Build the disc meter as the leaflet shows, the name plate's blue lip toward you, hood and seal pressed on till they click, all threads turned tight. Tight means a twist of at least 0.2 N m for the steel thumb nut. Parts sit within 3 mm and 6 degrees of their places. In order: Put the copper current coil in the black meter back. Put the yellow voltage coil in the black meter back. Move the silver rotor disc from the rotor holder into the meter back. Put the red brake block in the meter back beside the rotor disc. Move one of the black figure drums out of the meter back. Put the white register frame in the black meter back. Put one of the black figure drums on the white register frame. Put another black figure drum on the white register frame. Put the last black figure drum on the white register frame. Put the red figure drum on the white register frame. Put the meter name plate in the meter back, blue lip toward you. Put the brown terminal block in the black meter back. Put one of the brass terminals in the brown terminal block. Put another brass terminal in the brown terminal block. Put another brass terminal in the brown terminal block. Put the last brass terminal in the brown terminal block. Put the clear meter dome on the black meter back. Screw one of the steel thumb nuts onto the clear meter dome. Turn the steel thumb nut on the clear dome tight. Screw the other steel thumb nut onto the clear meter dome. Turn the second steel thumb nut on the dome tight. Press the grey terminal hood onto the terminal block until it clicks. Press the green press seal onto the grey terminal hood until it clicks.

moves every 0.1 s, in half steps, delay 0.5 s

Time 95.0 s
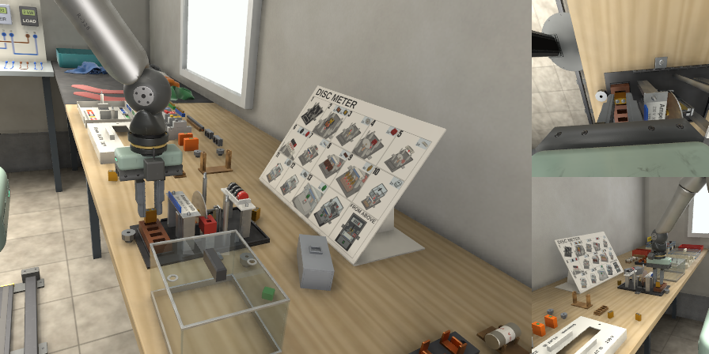C523 R453596411500600501587500549020e394469406

R500510500
hold
hold
R500502500500500500510
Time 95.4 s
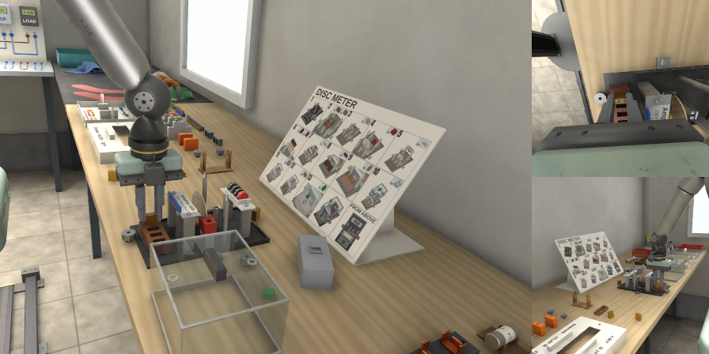C523 R453599411500600501587500549020e395470406

R500502500500500500509
hold
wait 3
R500494500
R500474500
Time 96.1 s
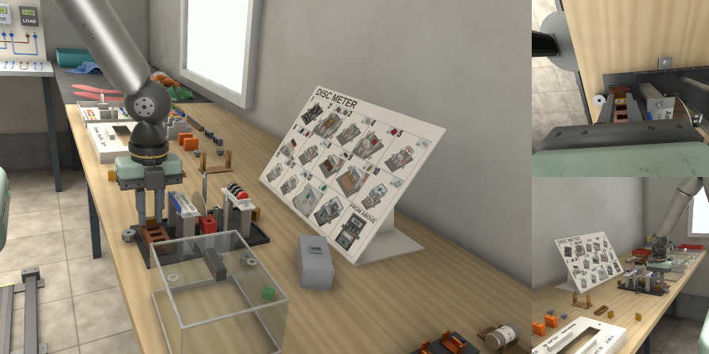C523 R453600411500600501587500549020e396471406

R500450500
R500432500
R498426502500500500503
R493440509
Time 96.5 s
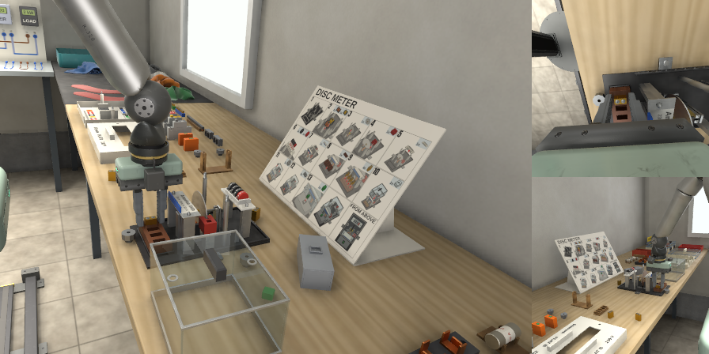C523 R453600411500600501587500549029e396470406

R486462522500504500500
R471490546500508500500
R456510568500510502500
R445520583500514502500
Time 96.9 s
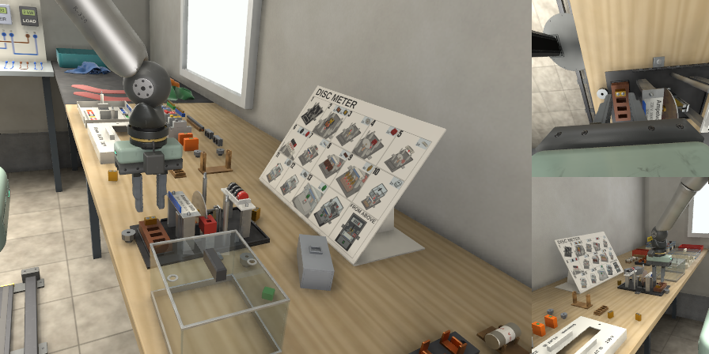C523 R453588411500600501587500549029e386466406

R440524590500516500500
R437524594500516500500
R437522594500514500500
R437522594500514500500
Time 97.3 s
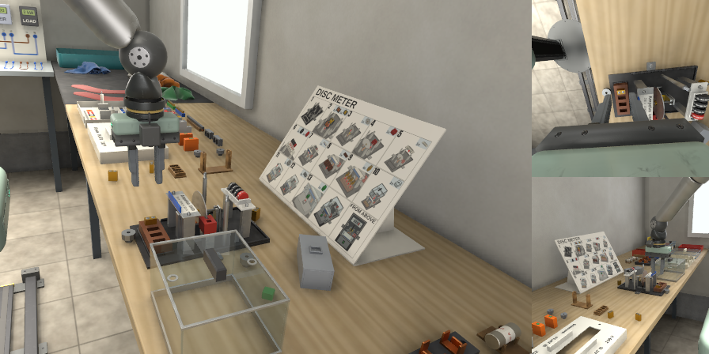C523 R446582421500600501590500544032e379464408

R439524594500516500500
R440524590500516502500
R443522583500514502500
R452520572502512500500
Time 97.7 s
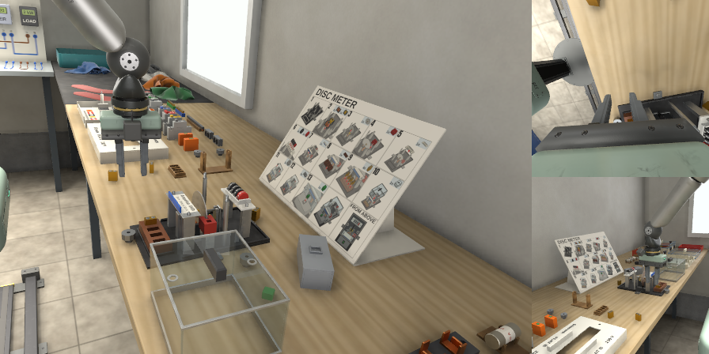C523 R434587439500600500594500534032e376464413

R464518557502510500500
R476516537
R486514522500504500500
R493508509500502500500
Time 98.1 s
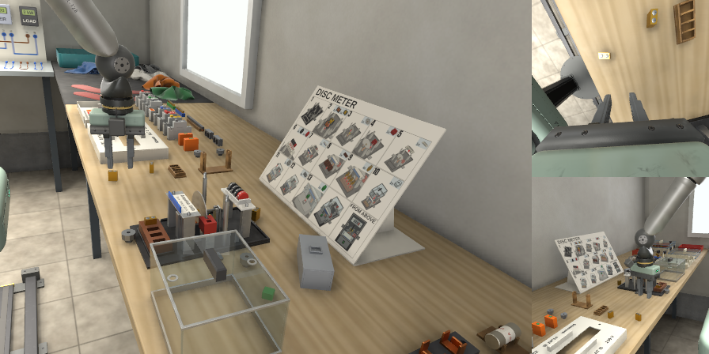C523 R421592459500600499597500524032e378465420

hold
hold
hold
R502516500
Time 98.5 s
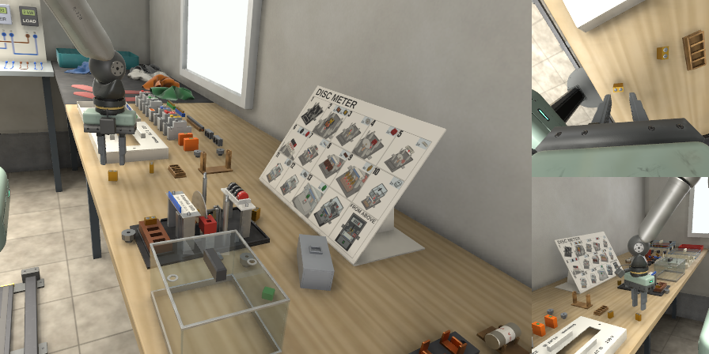C523 R413596471500600500598500518032e381467425

R502530500500502500500
R500530502
R498522500
R500512500
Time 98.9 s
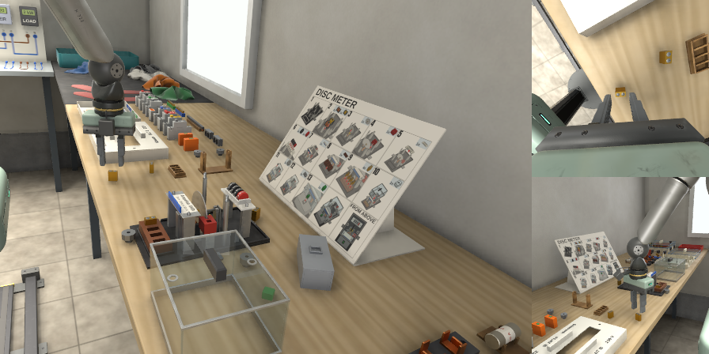C523 R413597471500600500599500517032e381467425

hold
hold
R500500500500500500479
hold
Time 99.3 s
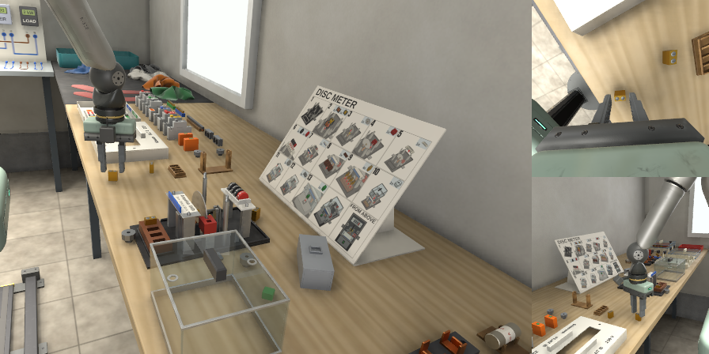C523 R413602471500600500599500516032e385469429

hold
hold
hold
hold
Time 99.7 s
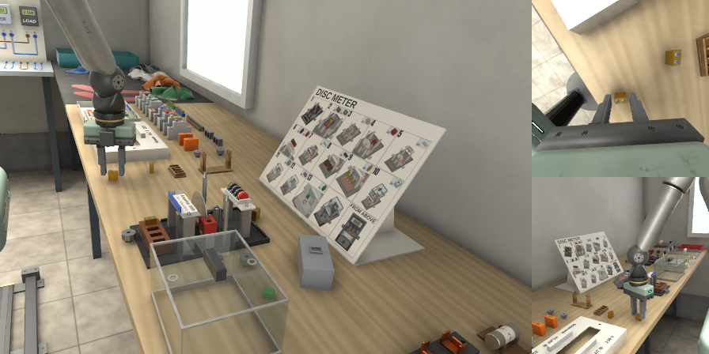C523 R413603471500600500599500516027e386469429

R502478498
R507454491500498500500
R520450467500494500500
R537458441500492500500
R553466419500488500500
R563474404500486500500
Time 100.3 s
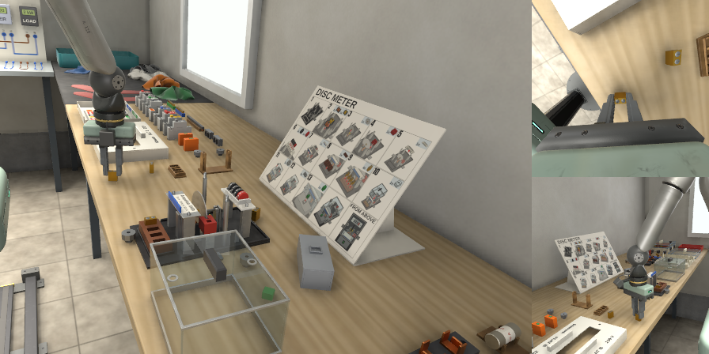C523 R413601471500600500599500516020e384468428

R568484397498484500500
R568490397498484500500
R569494399500484500500
R568494395500484500500
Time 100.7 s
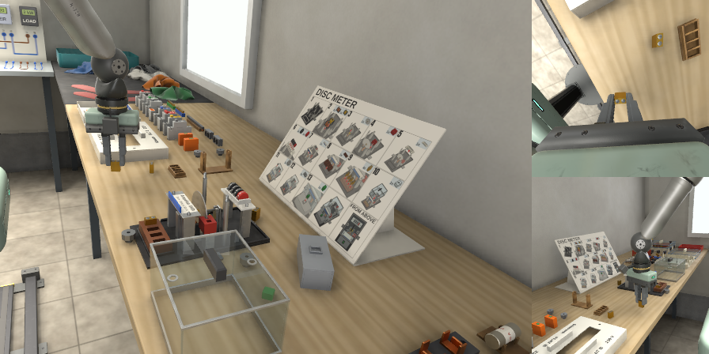C523 R421591459500600500597500523020e377465418

R566494397498484498500
R565494400498484498500
R558494411500486500500
R550498428500488500500
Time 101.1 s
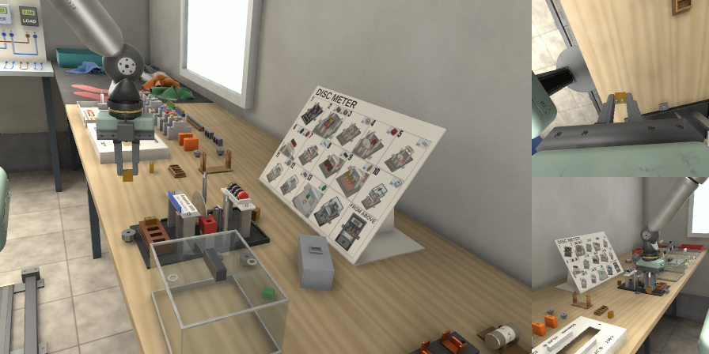C523 R438588433499600501594500535020e379464412

R534516450498492498500
R519532470498494498500
R509534487
R504528498500500500500
